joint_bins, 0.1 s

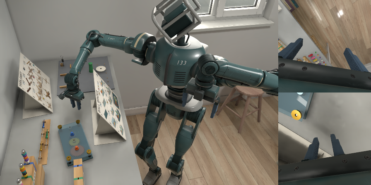R joints 83 84 -109 97 -94 65 7, 367 -484 872, 0 0 -100, 14 -99 -1, 32. L joints 139 57 -105 109 -56 107 -124, 359 260 1248, 0 0 -100, -4 100 0, 110. Torso joints 447. Base. Camera 1115 484 1932, -65 -44 -63, -57 82 2

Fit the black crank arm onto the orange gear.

128 128 128 128 128 128 128 74 128 128 128 128 128 128 128 255 128 117 115 128
